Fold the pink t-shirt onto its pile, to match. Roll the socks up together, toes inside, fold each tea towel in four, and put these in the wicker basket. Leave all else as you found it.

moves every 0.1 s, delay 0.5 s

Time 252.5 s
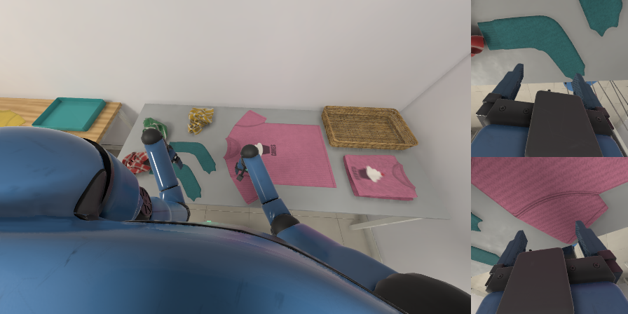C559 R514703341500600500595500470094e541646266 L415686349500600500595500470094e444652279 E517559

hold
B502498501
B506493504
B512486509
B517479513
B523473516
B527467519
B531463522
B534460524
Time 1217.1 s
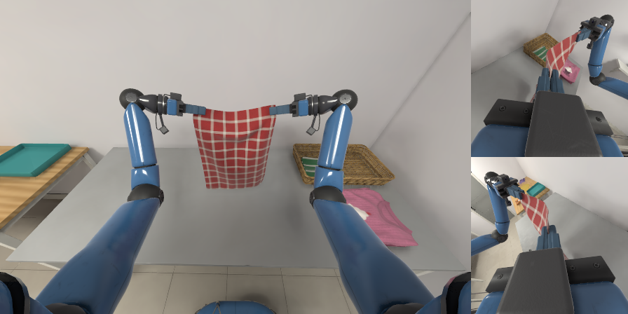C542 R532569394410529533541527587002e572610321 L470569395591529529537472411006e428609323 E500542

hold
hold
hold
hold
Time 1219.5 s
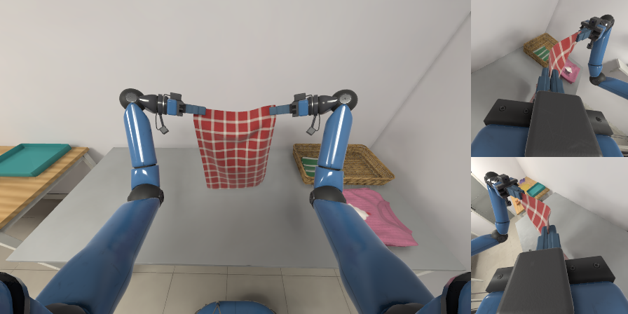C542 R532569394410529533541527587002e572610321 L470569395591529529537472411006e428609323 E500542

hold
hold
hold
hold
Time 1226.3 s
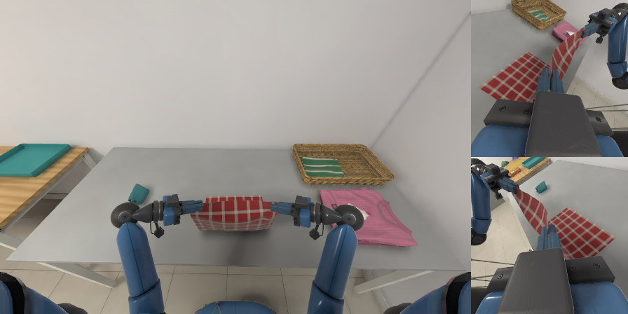C542 R532633330413534536544517588002e555659249 L468632331588534534542483411006e441659251 E500542

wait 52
R500502500498501500500 L499502500498498500500
R500504501496501500500 L499505501496497500500
R500507502494502500500 L499508503493496500500
R500510504491503500500 L500511504491495500500
R500513506489504500500 L500514506489494500500
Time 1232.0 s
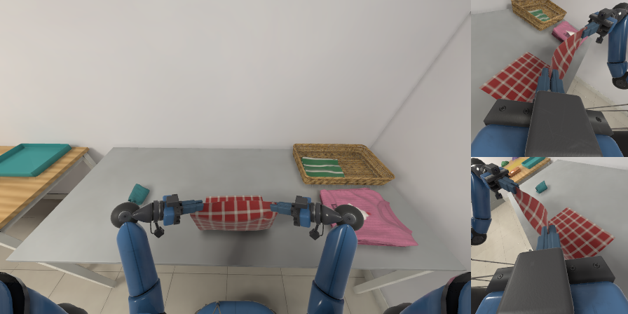C542 R532633330413534536544518588002e555659249 L468632331587534534542483411006e441659251 E500542

R500515508487504500500 L499517507487494501500
R501516509486504499500 L499518508486493501500
R501517510487505499500 L499518510486493500500
R500518511487505499500 L499518511487493500500
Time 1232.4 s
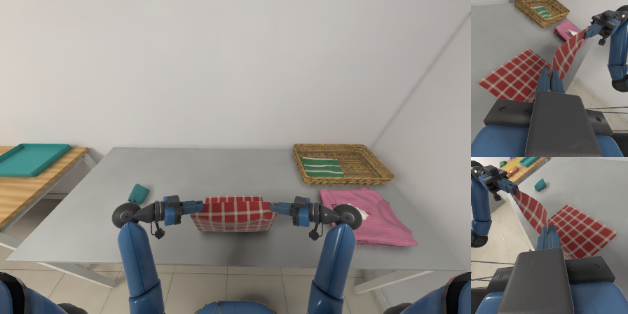C542 R532637332415538535547528584002e555659250 L468637333585538535547474416006e442659250 E500542

R499519513487505499500 L499519512487493501500
R500520515487506499500 L499520514487494501500
R500520517488506499500 L500521516488494501500
R500520518489505499500 L499521518488494501500
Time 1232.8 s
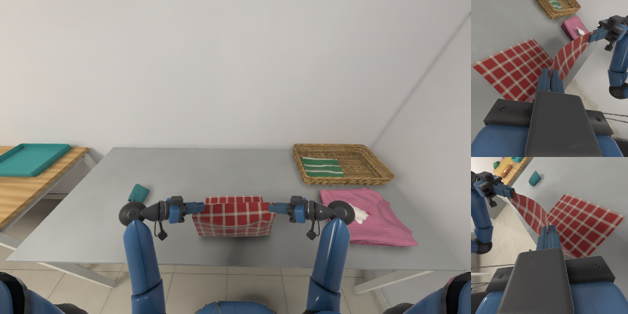C542 R532644335417545533552541575002e556658252 L467644336582545535553460425006e442659251 E500542

R500520518489505498500 L499520518489495501500
R500520518490505498500 L499519518489495501500
R500519518490505499500 L499519518490494501500
R500519518489505499500 L499519517490494501500
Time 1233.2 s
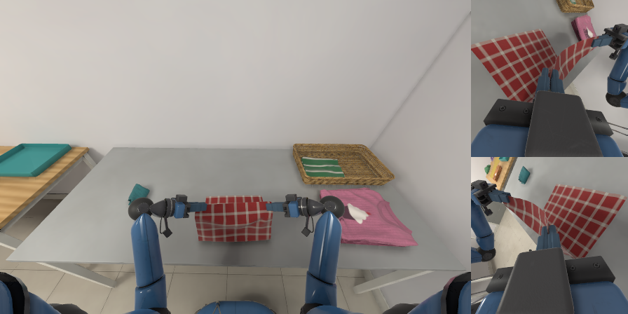C542 R532653343420552530558555559002e557658256 L467654343578553533561447441006e441658254 E500542

R500519519490505498500 L499519517490495501500
R499519518491505498500 L499519518490495501500
R500519518492505498500 L499520518491495502500
R500519518493505498500 L500519518492495502500
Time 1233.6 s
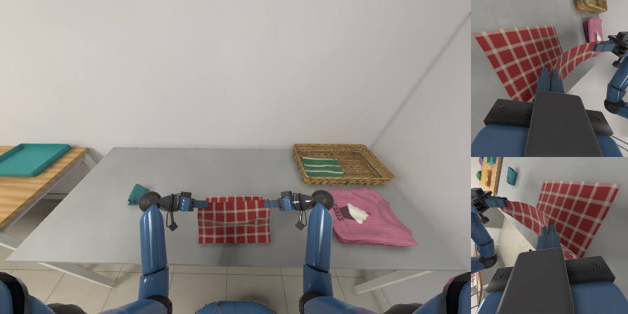C542 R532661350423558527563562547002e558657262 L467661350576558530564440452006e440657261 E500542

R500520518493505498500 L500519517493495502500
R500519518493504498500 L499519517493496502500
R500519518493504498500 L499519517493496502500
R499519518493505498500 L499520518492495502500
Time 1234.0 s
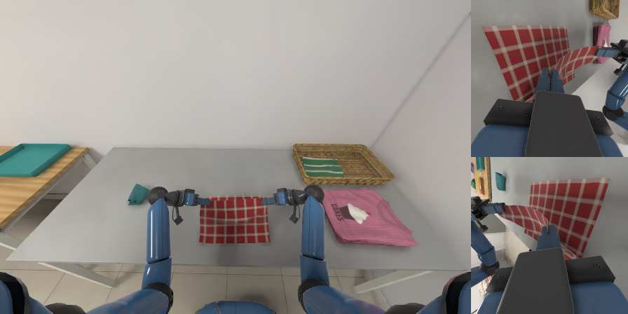C542 R532670358426563523567566533002e558655269 L467670358573563526568436466006e439655268 E500542

R500519518493505498500 L499519518493495502500
R500518519493504498500 L499518518494496502500
R500518519494503498500 L499518518494496502500
R500517519495503498500 L499517519494496502500
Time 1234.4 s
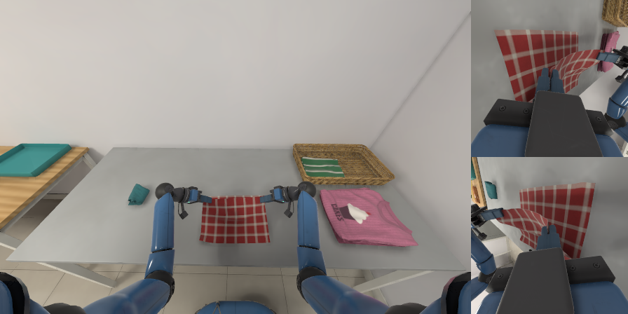C542 R532680367430568520571568520002e559652276 L467680367569568523572434478006e439653275 E500542

R500516519496503498500 L499516519495497502500
R500514518496503498500 L499514517496497502500
R500512515497503498500 L499512514496497501500
R500508511498502499500 L499509511497498501500
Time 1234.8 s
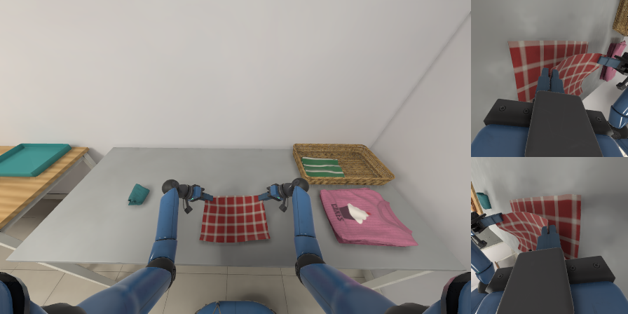C542 R532687374432571517573567510002e559648285 L467687374567572520574434487006e439650283 E500542

R500505507 L500505507
R500502503 L500502503
hold
hold
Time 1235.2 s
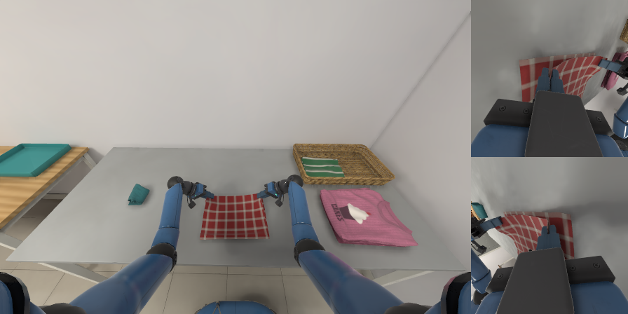C542 R531694382434574516575566503002e559643294 L466694381565574518576435494006e438645292 E500542

R500500500499500500500
R500500500 L500500500499499500500
L500500500
hold
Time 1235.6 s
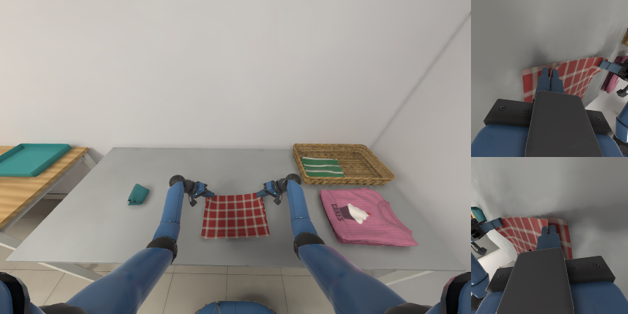C542 R531695384435574515575566502002e559641296 L466695383564575517576435495006e438643294 E500542

hold
hold
hold
hold
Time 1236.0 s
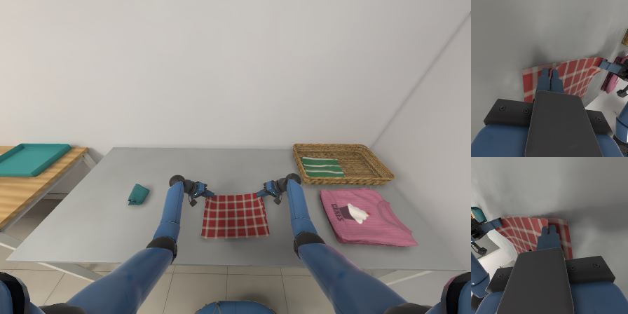C542 R531695384435574515575566502002e559641297 L466695383564574517576435496006e438643294 E500542

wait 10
R500500500500500500514 L500500500500500500514
hold
hold
hold
L500499499
hold
hold
R501499500 L499500500
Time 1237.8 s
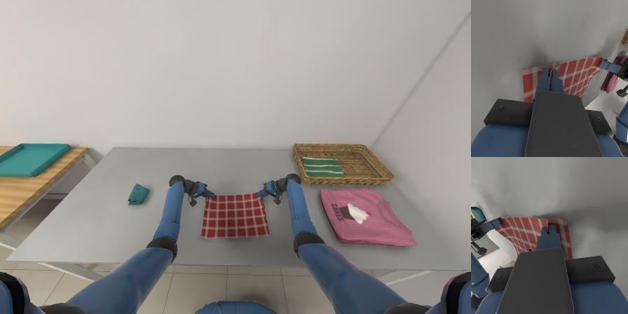C542 R531695384435574515575566502015e559641297 L466696384565574517576435495016e438643295 E500542

L498500500
R504498500 L495499500
R506497499 L491499500
R509497499 L487498500
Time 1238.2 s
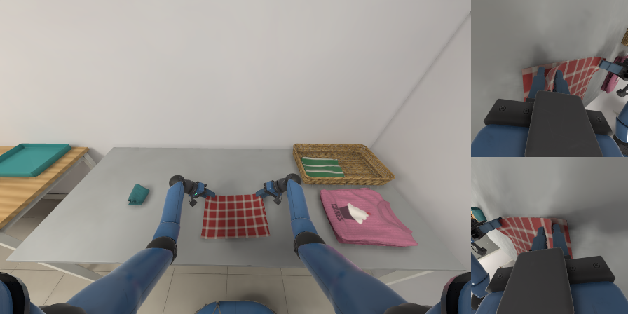C542 R531695384435574515575566502016e559641297 L466695383565574517576435495020e438643294 E500542

R511496499 L484497500
R513494500 L482495500
R515491500 L480493500
R515488500 L478488500
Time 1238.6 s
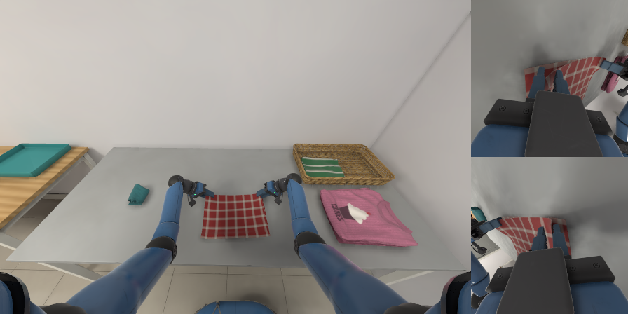C542 R533695384435574515575566502016e560641297 L464695383565574517576435496020e437643295 E500542

R514485500 L478484500
R513483499 L481480500
R512482498 L485477499
R508486498 L490482498
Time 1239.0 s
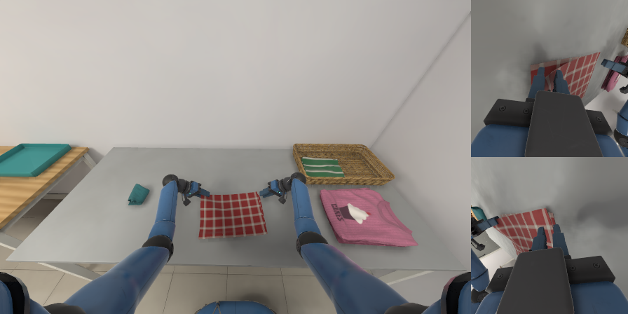C542 R540692384435574515575566502016e562641297 L455693383565574517576435496020e434642295 E500542

L496492499
hold
hold
hold
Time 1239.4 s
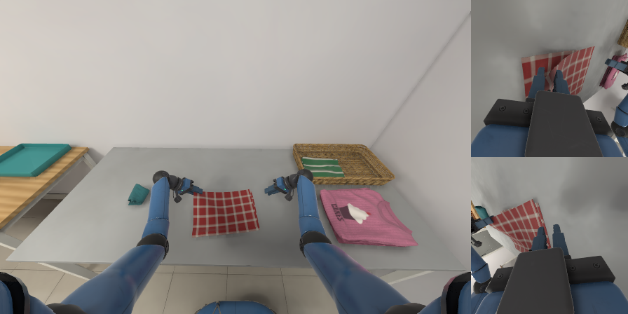C542 R545684383435574515575566502016e565640297 L447684383565574517576435495020e431641296 E500542

hold
hold
hold
hold
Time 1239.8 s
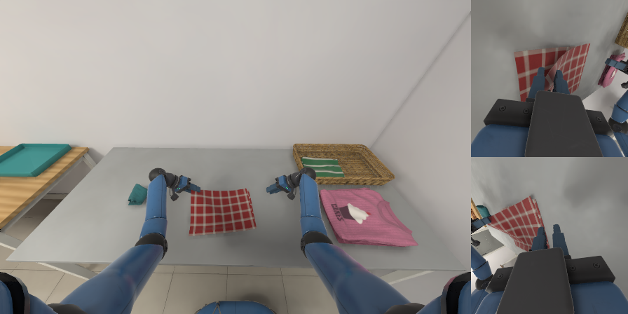C542 R545684383435574515575566502016e565640297 L447683383565574517576435496020e430641296 E500542

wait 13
R497501502500500498522
R493503504500500495500
R487505506499500492500
R483507508499500489500
R478508511500499486500
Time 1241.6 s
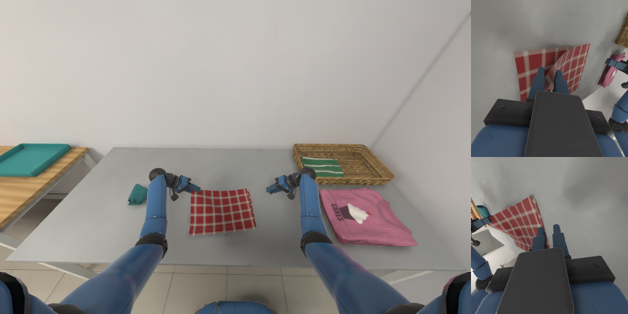C542 R545684383435574515575566502016e565640297 L447683383565574517576435496020e430641296 E500542

R474509512501499484500
R473508513502499483500
R473507512502499484500
R473506512504498484500
